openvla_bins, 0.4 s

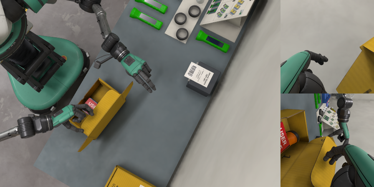R -217 110 1127, 73 43 52, 48 -87 4, 60, tips 11 9 124, 26 83 126, 6 84 125, -10 40 66, -21 39 59. L 20 -35 1155, 56 67 49, -41 -29 86, 96, tips 15 12 123, 24 -105 125, 7 -106 126, -10 -40 66, -21 -39 60. Base. Camera 1339, 0 -17 -99

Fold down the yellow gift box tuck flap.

93 118 130 144 126 138 199 129 120 128 125 138 128 128 136 128 128 128 128 128 128 128 128 128 128 128 128 128 255 128 128 128 128 128 128 128 128 128 128 128 128 128 128 128 128 128 128
